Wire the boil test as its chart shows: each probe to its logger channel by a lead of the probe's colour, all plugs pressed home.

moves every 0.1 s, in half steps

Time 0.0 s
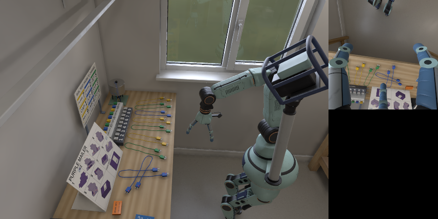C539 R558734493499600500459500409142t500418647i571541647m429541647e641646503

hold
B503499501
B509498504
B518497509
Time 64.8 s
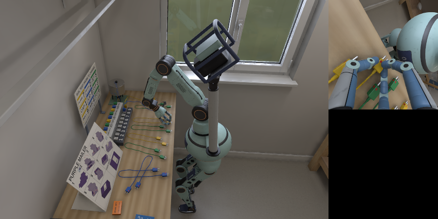C539 R513797585563578495534467412012t500480646i503502640m485511645e505670570

R484454503507512505500t500506497i507504503m502490497
R463446510518530510500t500505498i508505504m501492498
R439446517528550518500
R421450521533566522500
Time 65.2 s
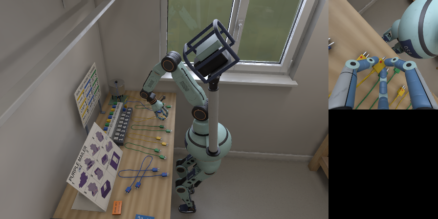C539 R503785587552585492510484402019t500479646i510506643m482510646e514663567

R409452526532576524500
R404452526530582523500i499499499m506492496
R400452527526586524500t500507497i497498498m508490495
R397452528522586522500t500509496i495497497m510490494
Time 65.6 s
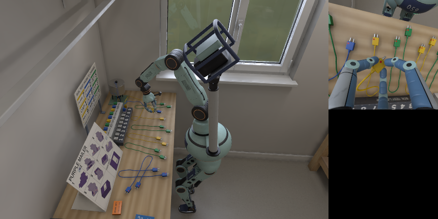C539 R481775593528595486451501413018t500479646i510506642m483510646e519659567

R395450527516588520500t500510496i495497497m511489494
R395450529511588518500t500511495i495497497m512488493
R393450529507588517500t500512495i496497498m512487493
R392456524510574514500i497498499
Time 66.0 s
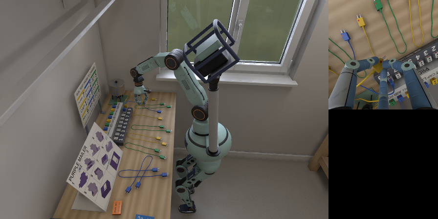C539 R458763598505598482409498460013t500480646i504502639m484511646e519660569

R391462515518554508500
R396474502535520495500
R398488490554494485500
R398494482568482481500
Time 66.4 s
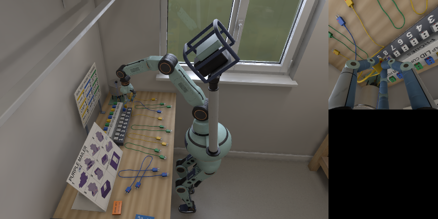C539 R435758599509599512405512472012t500480645i503501639m484511646e509666566

R401496481575480484500
R403498481582480490500
R405504480582482496500m511485492
R415520477571486501500
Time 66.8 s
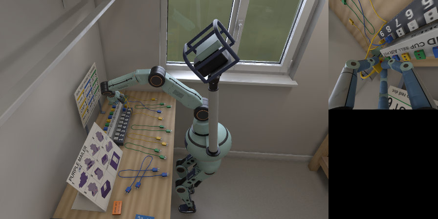C539 R415757597510577563409533474012t500480645i503501639m484511646e493680553

R428538477558488503500
R452550481537490502500
R471554486519494500500
R487540494t501510496i503502501m508486494
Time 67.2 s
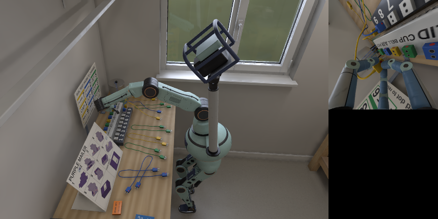C539 R406767594507561579410538479012t500480645i503501639m484511646e483696546

R495524496t501506498i507504504m503490497
R500510500502498501500t501505498i508505504m502492498
hold
hold
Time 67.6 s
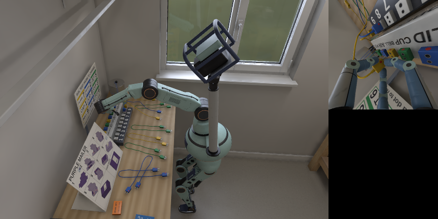C539 R405769594506560580410537478019t500480646i510506643m482510646e482698545

hold
hold
R499504497499496497500
R499508496497492497500
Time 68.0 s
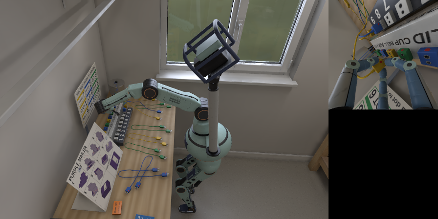C539 R405769593505560580411538476020t500480646i511506643m482510647e482698545

R499510496496490494500
R499510496496492494500
R499508497497496497500t500505498m506494497
R500508500
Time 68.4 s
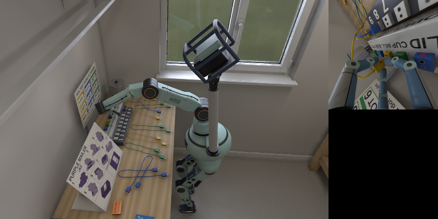C539 R405771592503562578413540471020t500480646i511506643m482510647e482697545

R500508500
R500508500
R500510500i499500500m508491495
R499512502t500507497m510490494
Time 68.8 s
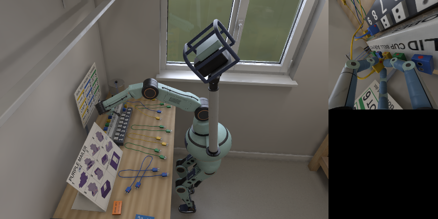C539 R405773592503562578413540471017t500480646i507504641m482510646e482697545

Rt500509496i500501500m511489493
Rt500510495m513488492
Rt500512495i501501501m514487491
Rt500512495m515487491
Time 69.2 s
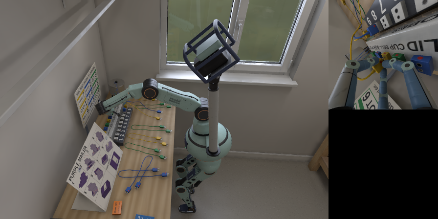C539 R405773592503562578413540471014t500480645i505503640m483510646e482698545

Rt500512494m515486490
R500510506t500513494i501501501m515485489
R501514509
R502514507t500512495i503502502m514484491
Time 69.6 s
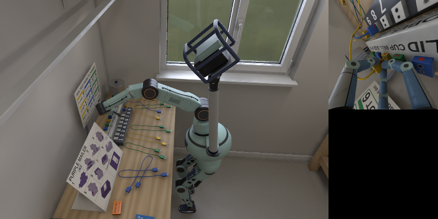C539 R405774593502562578413540471012t500481645i503502639m483510645e482698546

R501516504i505503503
hold
Rt500512494i508505505m514483490
Rt500513494i510506506
hold
Rt500516492i507505505m518480486
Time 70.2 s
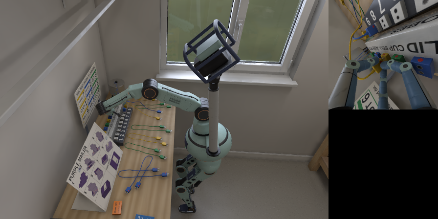C539 R405774593502563578413539471011t500481645i501501639m483510646e482698546

R501506503t499520489i503502502m522477481
R500502500t500516492i502502501m520485487
R500500500t500505498i501500500m506493497
Rt500498500m498500500
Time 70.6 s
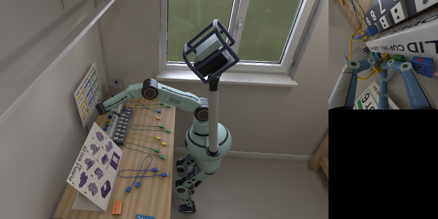C539 R405774593503563578413540471011t500481645i501501639m484512646e482698546

Rt500496500i503502500m496500500
Rt500494500i505503501m495501500
Rt500493501i518510506m495501500
R501502498t500495501i524513508m496502500
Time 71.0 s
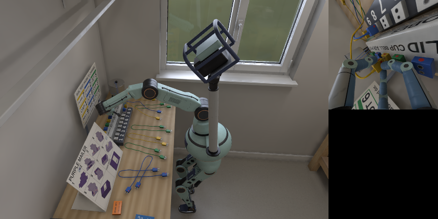C539 R405774593503562578413540471019t500475645i502502638m479512646e482698546

Rt500498501i529516509m498501500
R501506498497500501500t500498501i533518509m498501501
R499506508482508511500i535520508
R499502515461518522500t500497500i539522507m497502500
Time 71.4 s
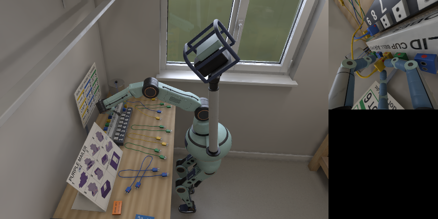C539 R405772594502567574411535471030t500472647i512506641m476514647e483696547

R501500515443526531500i539523506m498501500
R503498510434530537500t500500499i533521504m500500499
R506496508429532541500t500501500i527518502m501500500
R507490505426534542500t500504500i511508503m503498500
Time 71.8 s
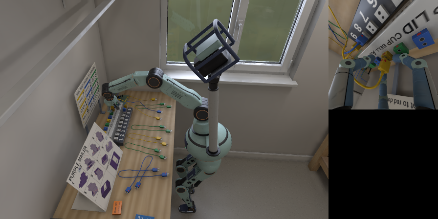C539 R406772596493592537402499483048t500471646i532520647m475515646e491684559

R507486505432530538500i498497500
R504488512444526534500t500504500i492494499m504498500
R502492511465516522500t500504500i490494498m504498500
Ri488493499
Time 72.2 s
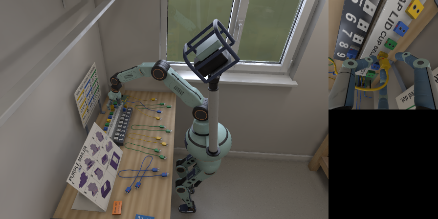C539 R407770596475597503403475505043t500475646i534520647m478513647e498677568

R498498499
Ri490494500
Rt500503500i498499499m504497499
Rt500509497i492495496m511493495
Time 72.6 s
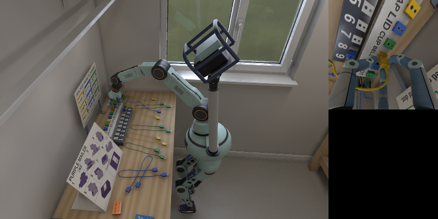C539 R407770596474597502404474506031t500478646i523513647m481511646e498677568

Rt500501500i497498499m503498499
R500500500t500504501i497498501m502499501
Rt500501502i494496502m500501503
Rt500503501i492496502m501500502
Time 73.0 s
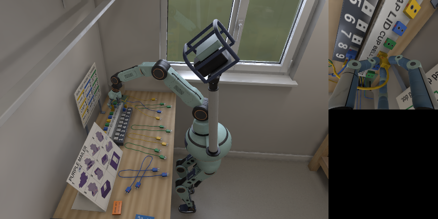C539 R407770596474597502404474506021t500483647i519511646m485509646e498677568

Rt500505500i491495500m503498500
Rt500505500i495497500m504497500
Rt500504498i495497497m505497497
Rt500510494i487493492m514492492
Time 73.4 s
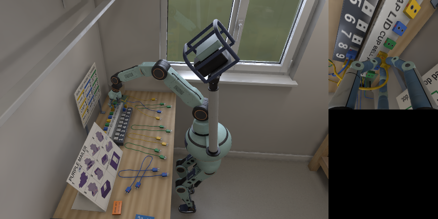C539 R407769596474597502404474506014t500486647i513508647m487507647e498677568

Rt500513492i483490488m518490488
Ri484491490m516492490
Ri483491489m517491489
Rt500512493
Rm518491489
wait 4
R500496500
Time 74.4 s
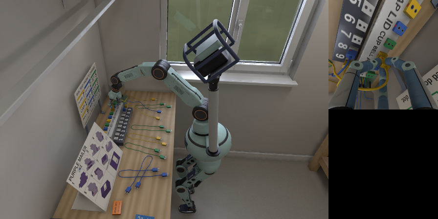C539 R407770596474597502404474506010t500487645i512506646m488506646e498677568

hold
hold
hold
R502494501
R502490501
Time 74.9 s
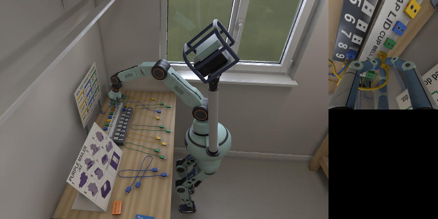C539 R407769596474597502404474506010t500487645i512506646m488506646e498677568

R502480501
R507476498
R530476498
R556486496501502498500t500512494m518492489
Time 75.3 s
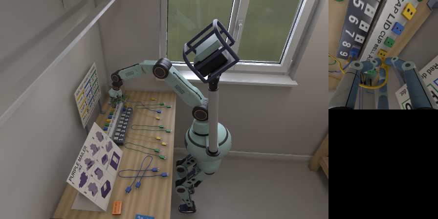C539 R409765596474597502404474506010t500487645i512506646m488506646e502673567

R576510494501502496500
R580536494502500494500t500513493i482491488m519492488
R557554494
R528556497t500515492i479490486m522490486
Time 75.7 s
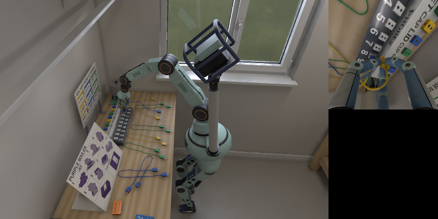C539 R424771595476597503403476506010t500487645i512506646m488506645e508666566

R511542499t500514493i481491488m520491488
R504524499t500512494i483492490m518492490
hold
Rm518492489
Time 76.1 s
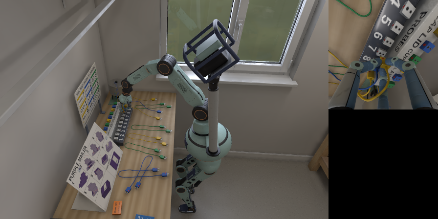C539 R426777595477597503403476506010t500487645i512507646m488507646e507668566

hold
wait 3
R500502500
hold
hold
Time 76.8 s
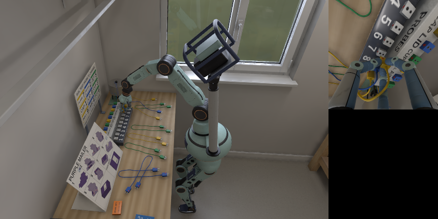C539 R426777595477597503403476506010t500487645i512507646m488507646e507668566

hold
R500508500
R498514499501500498500
R498514499
R500510500
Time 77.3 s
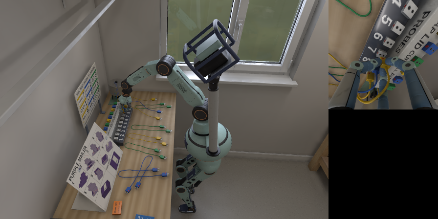C539 R425779595477597503403477506010t500487645i512507646m488507646e505669567

R502508501
R502508501
R500508500
R500508500
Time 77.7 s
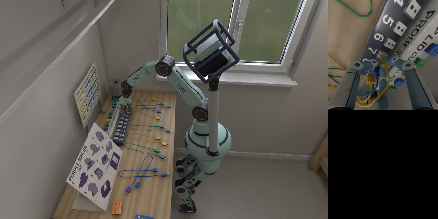C539 R426781595477597503403477506010t500487645i512507646m488507645e505670567

Ri482493490m519493489
R500504500t500514493i480491488m521491487
Rt500515491i477490485m524490484
Rt500517490i475488483m526488482
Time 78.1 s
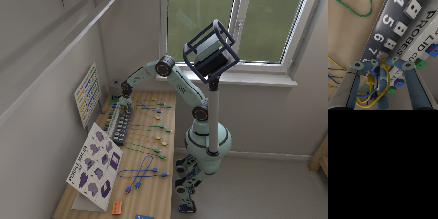C539 R426781595477597503403477506010t500488645i512507646m489507645e505670567

Rt500518490i474487482m527487481
R500508500t500518490i473487481m527487480
R500516500i473487480
R500522500i473486480m528487479
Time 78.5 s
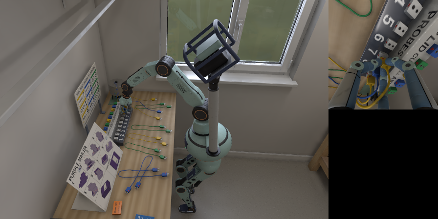C539 R426783595477597503403477506009t500489645i512507646m489507645e504670567

R500522500
R502526501
R502528501
R500522500t500518488i474485480m525484481
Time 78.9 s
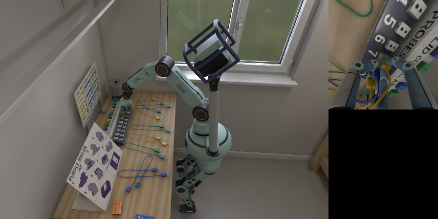C539 R426784595477597503403476506009t500489645i512507645m489507645e504671567

hold
hold
hold
R497510501
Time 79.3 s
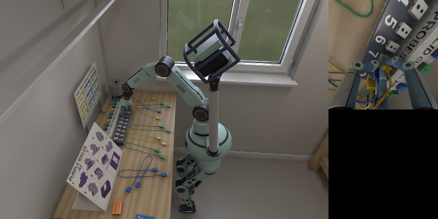C539 R426785595477597503403477506007t500491643i511506645m489506645e504671567

R497502501
R497498501
R497496501
hold
R500496500
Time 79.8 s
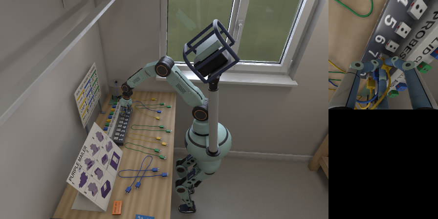C539 R426785595478597503403477506007t500490643i511506645m489505645e504671567

hold
hold
R500502500t500514492i478488485m522489485
R500506500t500512494i480489487m520490487
Rt500507497i486493492m514493492
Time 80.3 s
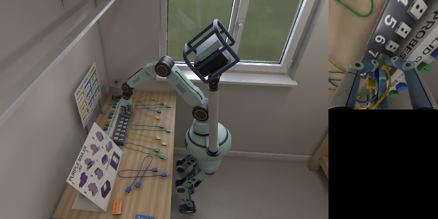C539 R426785595477597503403477506008t500490644i512506645m489505645e504671567

Rt500496500i498500498m502501498
Rt500488502i507505501m493506501
Rt500487503i508506502m492507502
Rt500489503i509506502m491507502
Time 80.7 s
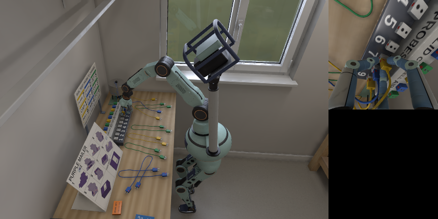C539 R426785595477597503403477506023t500479646i517510646m485509645e504671567

Rt500496501i505503501m491505502
R499502502i501501500m491504502
Rt500499500i501500500m490504502
R501494503t500499500m490504502
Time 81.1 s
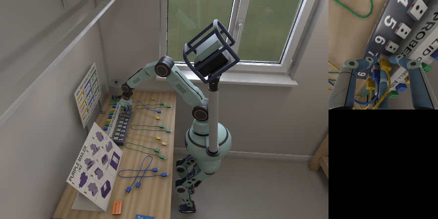C539 R426785595477597504403477506031t500476647i521512646m481512646e504671567

R501480503t500494500i505503500m485507502
R504458501t500494500i505503500m486506501
R506434496m489504500
R505410491m499500500
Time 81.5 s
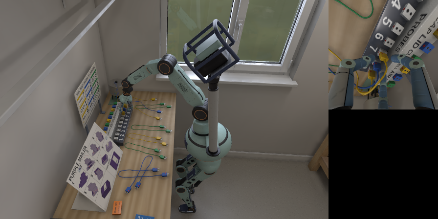C539 R427774594477597503403477506049t500470647i525515647m467519647e508667566

R510398491501496498500m505497499
R525412502505482491500m507497499
R545438516509464486500
R567470534514448479500m503499500
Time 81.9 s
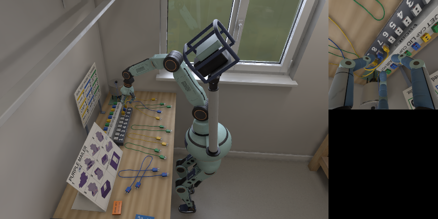C539 R434757596483598505402483487045t500470647i526515647m473516646e516660563

R583492548515434474500
R587508553513428469500
R585518553510430465500
R582528551504430463500
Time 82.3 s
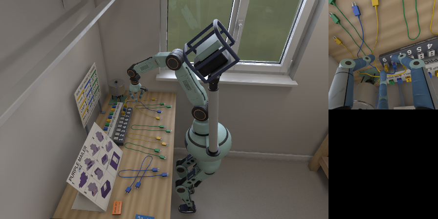C539 R451758606499600509417504444044t500470647i526515647m474515647e520658565

R584536552499428461500
R584540550493430459500
R582538550489434458500
R580538549485434459500
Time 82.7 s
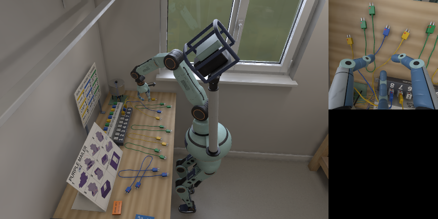C539 R472767618526596511466520408044t500470647i526515647m474515647e518661570

R582538550478434459500
R582540550474438459500
R580540551469440460500
R578540550465442460500
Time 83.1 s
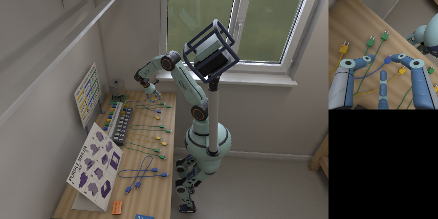C539 R490775629548587509515502401044t500470647i526515647m474515647e513667579

R577544548461444459500
R575548545462450464500
R567550540466460471500
R550540528477474481500
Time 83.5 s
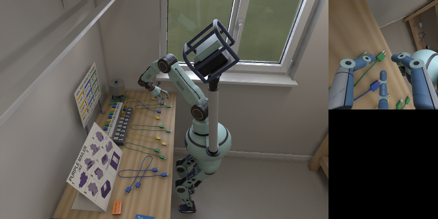C539 R506785638566575506543469415044t500470647i526515647m474515647e509677589

R534526518489486490500
R518514508
R505504504
hold
hold
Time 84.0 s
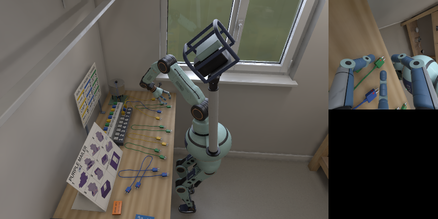C539 R509787640568573507545466418044t500470647i526515647m474515647e508680592

R506508494499500502500
R513516486498498506500
R520526479499496510500
R522532478499496510500
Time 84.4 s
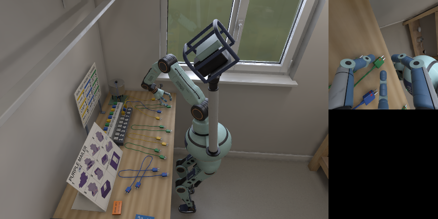C539 R511790638565576507548467419044t500470647i526515647m474515647e509678591

R518534485497498508500
R510532495
R504524499
R503516499t500505500i496498500m504497500
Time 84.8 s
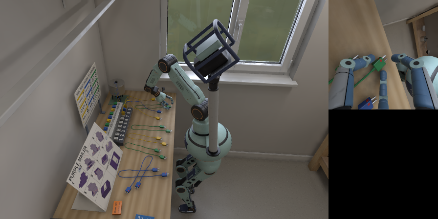C539 R514797636562578507550468420044t500471646i526515647m474515647e509679592

R499510497
R497510497t500503501i496498500m504497500
Ri497498499m502498499
Rt500504499i491495497m508494497
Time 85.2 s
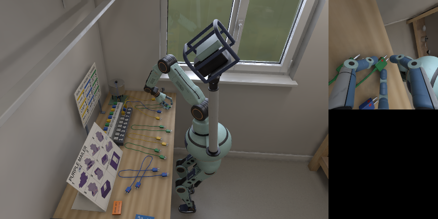C539 R513798636562578508550468419032t500478645i522513646m479513646e508680592

Rt500509496i485491493m514491493
Rt500510496i484491493m516491493
Rt500508497i491495496m511492495
Rm508490496
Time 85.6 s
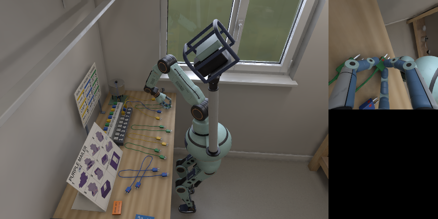C539 R513798636562578507550468420016t500481644i508505640m486513644e508680593

R498500499t500509497i499499499m507488495
Rt500510497i498499500m508487495
Ri497498499m508486494
R500500500t500509497i499500501m507487495
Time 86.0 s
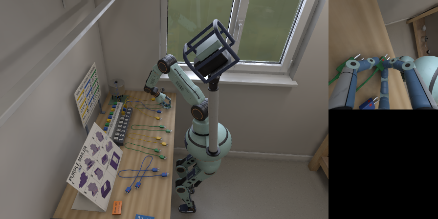C539 R513798636562578507550468420013t500481645i505503640m486513645e508680593

Rt500510496i499499500m509485494
hold
Rt500509496i501500500m507486494
Rt500505498i505503503m502489497
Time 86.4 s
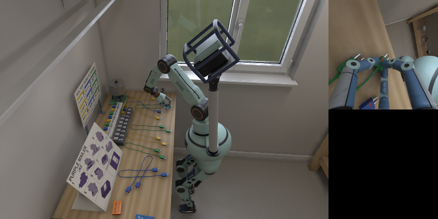C539 R513798636562578507550468420013t500481645i505502640m485512645e508680593

Rt500503499i508505504m500491498
hold
Rt500505498i502502501m505491497
Rt500506498i498499499m508490496
